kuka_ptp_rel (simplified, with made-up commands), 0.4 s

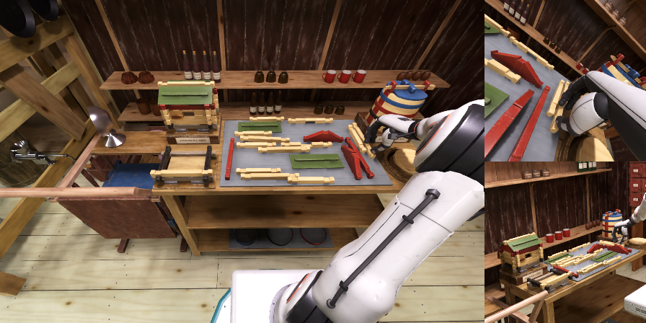R joints 46 27 93 47 45 -98, 634 -396 57, 19 0 -98, 98 -1 19, 26, tips 21 43 176, 34 90 178, 9 91 178, -14 57 94, -30 55 85. Torso joints 369. Base. Camera 20 154 634, 67 0 -74, -1 -100 0

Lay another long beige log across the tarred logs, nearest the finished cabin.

PTP_REL {A1 3.67, A2 -4.80, A3 6.98, A4 1.60, A5 1.64, A6 -5.78}
GRIP(26.5)
